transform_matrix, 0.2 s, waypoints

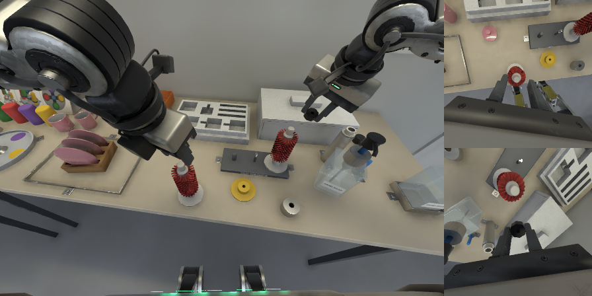R 441 -236 186, 31 -1 -95, 68 70 21, 29. L 311 83 188, 22 -12 -97, -47 -88 0, 42. Base. Head -1 50. Camera 117 -1 435, 64 -1 -76, -2 -100 0
right matrix: -0.663 0.683 0.307 0.441 0.715 0.699 -0.011 -0.236 -0.222 0.213 -0.952 0.186; gripper: 0.029
left matrix: 0.852 -0.473 0.224 0.311 -0.458 -0.881 -0.120 0.083 0.254 -0.001 -0.967 0.188; gripper: 0.042
base: 0.000 0.000 0.000
head: -0.017 0.871

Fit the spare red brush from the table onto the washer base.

right matrix: -0.663 0.683 0.307 0.441 0.715 0.699 -0.011 -0.236 -0.222 0.213 -0.951 0.186; gripper: 0.015
left matrix: 0.852 -0.473 0.225 0.311 -0.457 -0.881 -0.120 0.084 0.255 0.000 -0.967 0.183
